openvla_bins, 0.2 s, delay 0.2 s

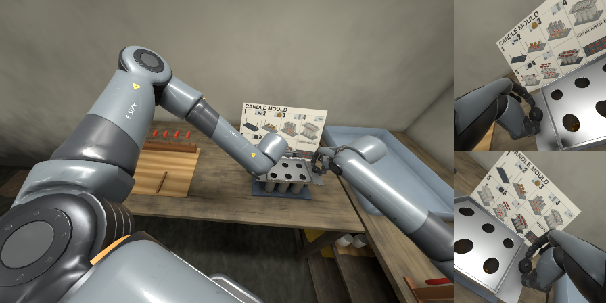R 379 69 633, 2 73 68, 8 -68 73, 18, tips 15 22 123, 26 69 125, 6 44 66, -13 41 59. L 133 56 645, 1 72 69, 12 69 -72, 19, tips 16 -22 124, 26 -71 125, 6 -44 67, -13 -42 59. Base. Head 27 45. Camera 648, 0 -71 -70

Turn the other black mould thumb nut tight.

127 128 128 128 97 100 49 128 128 128 128 128 128 128 128 129 128 128 129 128 129 127 129 99 100 47 128 128 128 128 128 128 128 128 129 128 129 129 128 128 128 128 128
